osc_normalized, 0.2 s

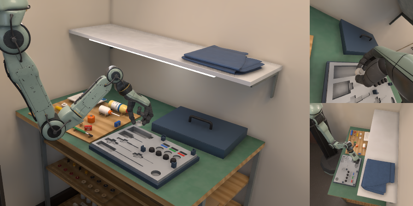R 564 172 906, 0 -9 -100, 99 13 -1, 25, tips 20 33 148, 30 77 150, 8 78 150, -14 52 67. Base. Camera 467 -1253 1625, 11 91 -40, 99 -9 6

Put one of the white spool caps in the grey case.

[0.171, -0.237, 0.002, -0.022, -0.007, -0.101, 0.82, 0.000, 0.000, 0.000, 0.000, 0.000, 0.000, 0.000, 0.000, 0.000, 0.000, 0.000, 0.000, 0.000, 0.000, 0.000]
